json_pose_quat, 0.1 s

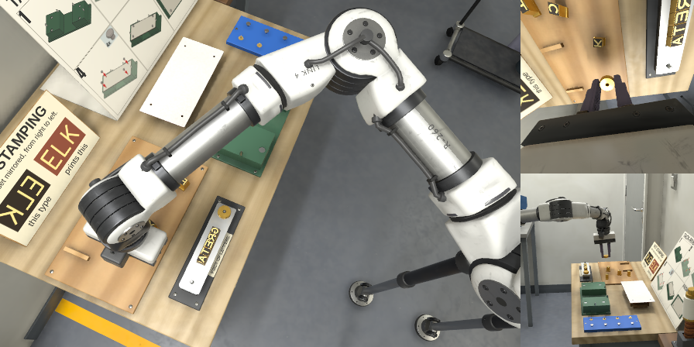R 765 151 79, 9 3 -100, -100 -3 -9, 25. Base. Camera 566 232 771, 8 -41 -91, -91 -40 10
{"arm": {"position": [0.765, 0.151, 0.079], "rotation": [0.041, -0.717, 0.695, -0.023], "gripper": 0.025}, "base": [0.000, 0.000, 0.000]}

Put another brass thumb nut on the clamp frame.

{"arm": {"position": [0.745, 0.152, 0.090], "rotation": [0.095, -0.842, 0.525, -0.083], "gripper": 0.000}}
